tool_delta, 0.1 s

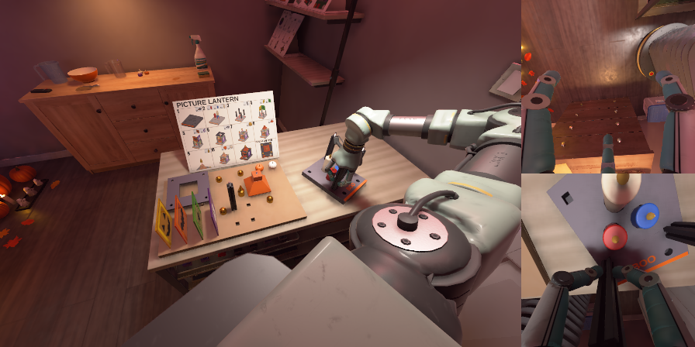R 293 526 481, 0 100 1, 94 0 -34, 17, tips 0 -17 146, 13 8 146, -14 9 147. L -567 369 -186, 0 100 0, 76 0 65, 142, tips 0 82 147, 71 -41 147, -71 -41 147. Base. Head -40 46. Camera 606, 0 72 70, 100 0 0

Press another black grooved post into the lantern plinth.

R500500512500499500485t501517491i484493491m521484485 L500500500500500500500 B500500500
